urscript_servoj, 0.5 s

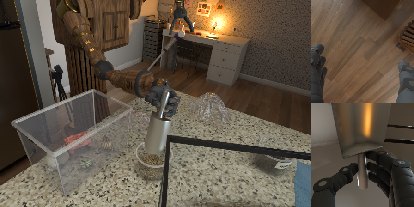R joints 42 9 58 -91 -54 -15, 786 -520 266, 49 -85 21, 87 46 -18, 12, tips 0 -15 144, 23 14 146, 0 14 146, -23 16 147. L joints 9 112 131 105 -69 74, 427 371 310, 25 -5 -97, -80 -57 -18, 126, tips 0 76 145, 23 -74 147, 0 -74 147, -23 -74 147. Torso joints 788. Camera 1024 -1009 585, -41 76 -50, 85 52 8
servoj([0.7360, 0.1523, 1.0074, -1.5892, -0.9460, -0.2535]) # right
rq_move(232) # right
set_thumb([0.000, -0.015, 0.144]) # right
set_index([0.023, 0.014, 0.146]) # right
set_middle([0.000, 0.014, 0.146]) # right
set_ring([-0.023, 0.016, 0.147]) # right
servoj([0.1527, 1.9560, 2.2857, 1.8412, -1.2097, 1.2868]) # left
rq_move(0) # left
set_thumb([0.000, 0.076, 0.145]) # left
set_index([0.023, -0.074, 0.147]) # left
set_middle([0.000, -0.074, 0.147]) # left
set_ring([-0.023, -0.074, 0.147]) # left
set_torso([0.788])

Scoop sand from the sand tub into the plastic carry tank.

servoj([0.7329, 0.1466, 1.0171, -1.5886, -0.9457, -0.2612]) # right
rq_move(255) # right
set_thumb([0.000, 0.010, 0.131]) # right
set_index([0.023, -0.003, 0.138]) # right
set_middle([0.000, -0.003, 0.138]) # right
set_ring([-0.023, -0.003, 0.138]) # right
servoj([0.1676, 1.9283, 2.2881, 1.8266, -1.2382, 1.2957]) # left
